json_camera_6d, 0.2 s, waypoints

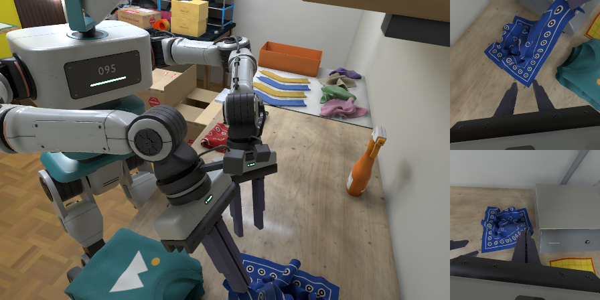R 22 201 446, 41 86 29, -47 48 -74, 2. L 52 167 636, 8 95 31, -88 21 -42, 40. Base. Camera 1466, 9 -81 -58
{"right": {"position": [0.022, 0.201, 0.446], "rotation": [0.780, -0.172, -0.602, -0.469, 0.476, -0.744], "gripper": 0.002}, "left": {"position": [0.052, 0.167, 0.636], "rotation": [0.459, 0.240, -0.855, -0.885, 0.208, -0.417], "gripper": 0.040}, "base": [0.000, 0.000, 0.000]}

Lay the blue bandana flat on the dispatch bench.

{"right": {"position": [0.022, 0.201, 0.446], "rotation": [0.780, -0.172, -0.602, -0.469, 0.476, -0.744], "gripper": 0.000}, "left": {"position": [0.052, 0.169, 0.637], "rotation": [0.463, 0.239, -0.854, -0.883, 0.210, -0.420], "gripper": 0.040}, "base": [0.000, 0.000, 0.000]}
